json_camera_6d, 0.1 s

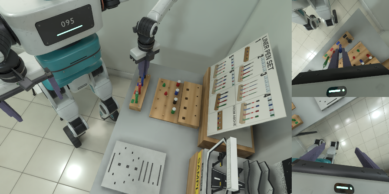R -358 30 619, -7 55 83, -75 52 -41, 128. L -14 -118 900, -8 55 83, 78 -49 40, 14. Base. Camera 817, 7 -55 -83
{"right": {"position": [-0.358, 0.030, 0.619], "rotation": [0.656, 0.653, -0.378, -0.751, 0.516, -0.411], "gripper": 0.128}, "left": {"position": [-0.014, -0.118, 0.900], "rotation": [-0.627, -0.673, 0.391, 0.775, -0.491, 0.397], "gripper": 0.014}, "base": [0.000, 0.000, 0.000]}

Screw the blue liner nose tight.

{"right": {"position": [-0.357, 0.030, 0.619], "rotation": [0.656, 0.653, -0.379, -0.751, 0.517, -0.411], "gripper": 0.128}, "left": {"position": [-0.013, -0.118, 0.900], "rotation": [-0.207, -0.823, 0.529, 0.976, -0.133, 0.175], "gripper": 0.000}, "base": [0.000, 0.000, 0.000]}
